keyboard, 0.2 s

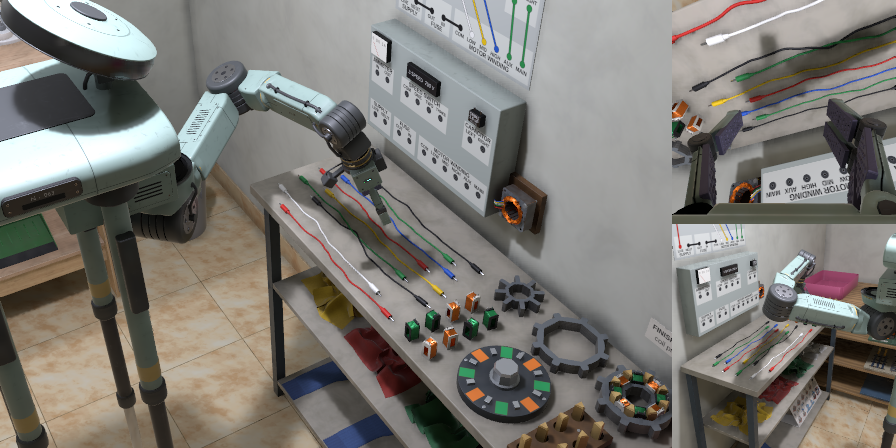R 101 1059 1410, 32 92 21, -28 -12 95, 89. Base. Camera 1223, 1 62 78, 100 -1 0

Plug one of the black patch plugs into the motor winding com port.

> d32 f18 s5 i3 e10 j3 x35
